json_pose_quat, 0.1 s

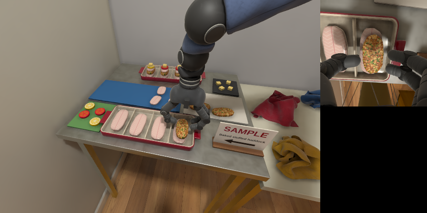R 508 -109 56, 0 0 -100, -25 -97 0, 49, tips 0 -36 160, 15 35 161, -15 35 161. Base. Head -2 41. Camera 139 -8 475, 75 -3 -66, -4 -100 0
{"arm": {"position": [0.508, -0.109, 0.056], "rotation": [0.002, 0.992, -0.124, -0.002], "gripper": 0.049, "thumb": [0.000, -0.036, 0.160], "index": [0.015, 0.035, 0.161], "middle": [-0.015, 0.035, 0.161]}, "base": [0.000, 0.000, 0.000], "head": [-0.040, 0.723]}

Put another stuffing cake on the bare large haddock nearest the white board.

{"arm": {"position": [0.516, -0.126, 0.084], "rotation": [0.001, 0.990, -0.143, -0.002], "thumb": [0.000, -0.037, 0.160]}}
